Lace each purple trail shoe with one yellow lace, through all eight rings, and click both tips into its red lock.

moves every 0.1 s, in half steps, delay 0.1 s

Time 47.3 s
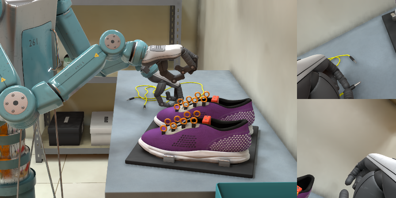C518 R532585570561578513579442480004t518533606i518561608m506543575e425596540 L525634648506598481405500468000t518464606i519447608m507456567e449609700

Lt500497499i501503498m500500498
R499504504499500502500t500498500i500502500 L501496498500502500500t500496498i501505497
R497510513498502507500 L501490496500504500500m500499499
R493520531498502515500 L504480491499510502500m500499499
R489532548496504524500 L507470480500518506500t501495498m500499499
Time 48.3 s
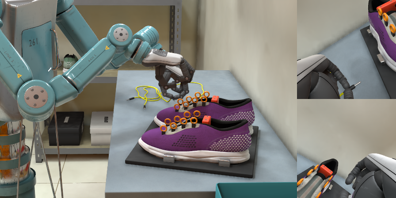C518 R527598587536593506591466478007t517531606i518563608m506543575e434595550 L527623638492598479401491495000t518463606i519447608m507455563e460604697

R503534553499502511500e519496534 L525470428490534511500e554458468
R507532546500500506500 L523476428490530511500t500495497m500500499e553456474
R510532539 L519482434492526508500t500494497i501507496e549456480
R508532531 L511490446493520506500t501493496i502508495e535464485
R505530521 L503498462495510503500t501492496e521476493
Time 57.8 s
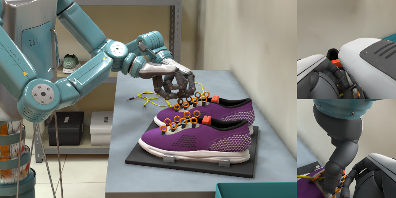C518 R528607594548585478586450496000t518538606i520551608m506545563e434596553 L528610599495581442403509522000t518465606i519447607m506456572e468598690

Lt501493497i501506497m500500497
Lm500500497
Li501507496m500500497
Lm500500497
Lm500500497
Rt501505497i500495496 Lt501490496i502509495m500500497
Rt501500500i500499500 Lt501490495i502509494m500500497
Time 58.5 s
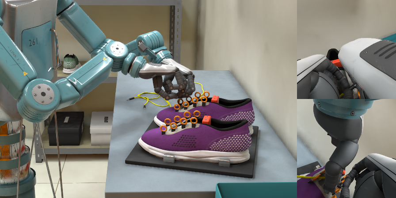C518 R528607594548585478586450496000t518538606i520551608m506545563e434596553 L528610599495581442403509522000t518464606i519448607m506456566e468598690

Rt500499500i500501500 Lt501489495i502510493
Rt500498500i500502500 Lm500499498
Rt499497500i500503500
Rt500497500i501503500 Lt500492496i501509494
Rt500492500i500510500m500499504 Lt500495498i500506496
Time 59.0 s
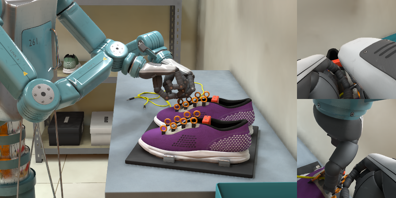C518 R528607594548585478586450496000t517536607i519554608m506545563e434596553 L528610599495582442403509522000t518463606i520448608m506455563e468598690

Rt500494500i499509500m500500506 Lt500496499i500505497
Rt500497500i498507500m500500506 Lt501496498
Rm500500506 Li501506496
Rt500501500m500499505
hold
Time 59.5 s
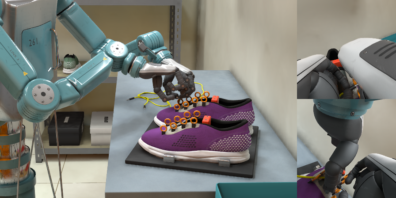C518 R528607594548585478586450496008t518530607i518563608m506544571e434596553 L528610599495581442403509522000t518464606i519448608m507455562e468598690

R499500496i500500499m500500502
R498498492
R497496486502498500500
R494494485504498499500 L500500500504498499500
R494496485510498498500e489498474 L500498500511498495500e510492498
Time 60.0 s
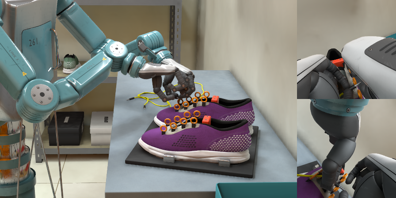C518 R527607592548585478586450496007t517531606i518563608m506543574e434596552 L529610599495581442403509522000t518464606i519448608m507455562e468598690

R497498486519496493500 L498496500521496493500e522482497
R500500490528494489500 L499498502529494491500e527476493
R498502490532492488500 L496498501532492488500
R496502491532492488500 L496496501532492488500
R498500490533492485500 L496496501532492488500
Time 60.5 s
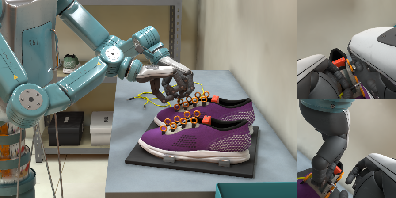C518 R527606590555584496583445490007t517531606i518564608m506543574e428597545 L528610600503591459403512520000t518464606i519448608m507455562e473594688

R498500492533492485500 L498498500534492487500
R498502492532492488500 L496498501534492487500
R498504492532492488500 L496498501534492487500
R498504492534492487500 L496498501534492487500
R499504494533492485500 L498498500534492487500
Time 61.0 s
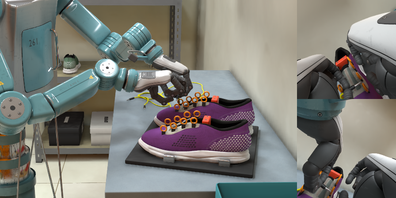C518 R526606589563574524578441479007t517531606i518564608m506543574e418601541 L528610602516598488403518517000t518464606i519448608m507455562e476589679

R500504494532492486500 L498500500532492488500e510476465
R501508496528492489500 L499502502530494488500
R500512498521496493500 L499502502529494491500
R501518504511498495500 L498506500521496493500
R501524506 L498510500
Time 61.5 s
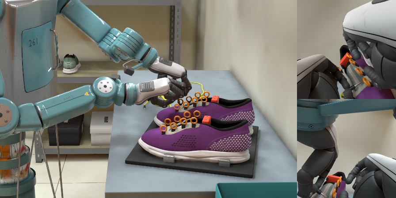C518 R526607589568558545573440468007t517531606i518564608m506543574e411605543 L528610603526595517404523517000t518464606i519448608m507455562e477584670

R501524506 L498510500502500500500
R501518506 L500506500t500496499
R501510504
hold
hold
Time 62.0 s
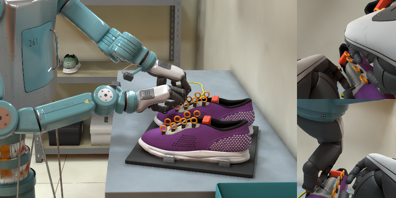C518 R527612590568556547573439467007t517531606i518564608m506543574e410607547 L528611603528594521405524517000t517464606i519448608m507455562e477584669

hold
R500500502496502501500 L500502498494500500500
R500500502494504501500 L500506498484500500500
R501502506488506501500 L501508496473504500500
R502504508480510501500e507502511 L502510493469508501500
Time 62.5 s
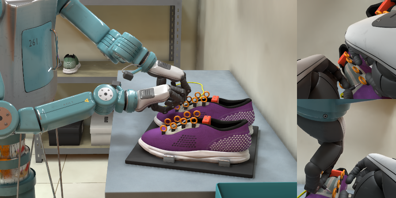C518 R527612590569558543572439468007t517531606i518564608m506543574e410607548 L528612603528595514405525516000t517464606i519448608m507455562e476585670

R502506508474512502500e508502517 L504512491468514504500
R502506508470516503500e508506525 L503512489466516504500
R500508508468516506500 L501510487466516504500
R500506506468516506500 L499508488470516505500
R501504504474514504500 L500504490479512505500
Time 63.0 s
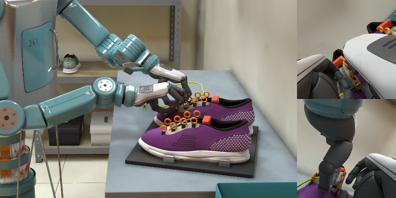C518 R527614591570568519571434475007t517531606i518564608m506543574e412609553 L528615599524595482406527520000t517464606i519448608m507455562e474591681

R501504504483510504500 L500504494484508504500
R500502500490506502500
hold
hold
hold
R498502500t500505500i500495500 Li502506495
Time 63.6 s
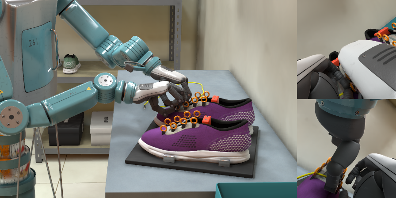C518 R527615591570571506571433478007t517531606i518564608m506543574e414609557 L528615597521594472406527522000t517464606i519448608m507455562e473593684

R496502501
Ri500495500
R498500499i500495500
Rt500501500i501495500 Lt501496498i499507495
Rt500501500i501495500 Li499506496
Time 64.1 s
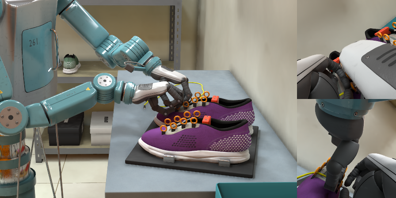C518 R527615591570571506571433478000t517536607i518557608m507543574e413609557 L528616597521594473406527522000t517464607i521448607m507455562e473593685

Rt500502500i501495500
Rt500503500
Rt500504500i500499500
Rt500504500
Rt500500499i500498499
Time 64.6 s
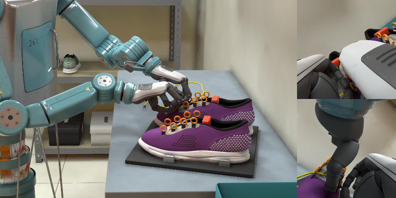C518 R526615591570571507571433478000t517539607i519553609m507543574e413609557 L528616597521594473406527522000t518465607i519448607m507455562e473593684

Rt501503497i501494496m500500499
Rt501507495i502490494m500500497
Rt501511494i502489493
Rm500500497
Rm500500497
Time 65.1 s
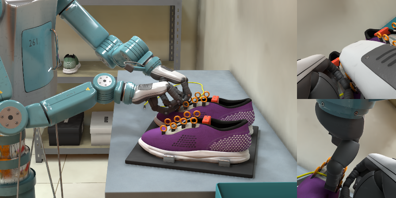C518 R526615591570571507571433478000t518539606i519552608m507544571e413609557 L528616597521594473406527522000t518465607i519448607m507455562e473593684

Rm500500497 Lt500498499i500503498
Rm500500497 Lt500501500i500499500
hold
Rm500500497 Lt500502500i500498500
Lt500503500i499497500
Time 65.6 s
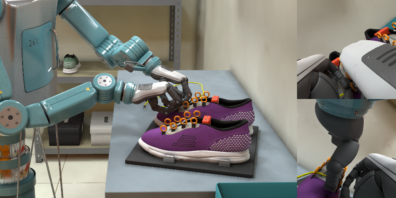C518 R526615591570571506571433478000t518539607i519552608m507544567e413609557 L528615597521594473406527522000t518466607i519447608m507455562e473593684

Rm500500497 Lt500504500i499496500
Lt500504500i499492500m500501505
Lt500501500m500501506
Rt501510494m500501499 Lt500498500m500500506
Lt500498500m500500506
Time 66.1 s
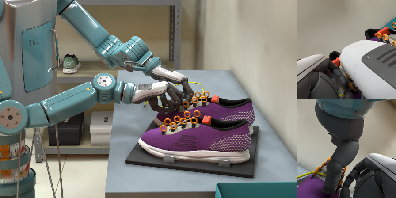C518 R526615591570571507571433478000t518539607i519552608m507544564e413609557 L528615597521594473406527522008t517470606i518438608m507456567e473593684

Lm500500505
Lm500501504
L500498500m500500502
R500500498498500500500 L500496500
R500498494496500501500 L500490500498502500500
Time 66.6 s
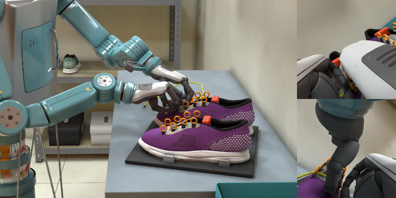C518 R526615591570571506571433478000t518539607i519552608m507545563e413609557 L528615597521594473406527522007t517468606i518438608m507456574e473593684

R501496485492500502500 L500484502494502501500
R498496482492500502500 L501478504494504501500
R495498481494498501500 L500476502494504501500e509490512
R495498481494498501500 L500480498494504501500
R495496479494500501500 L498486490494502501500
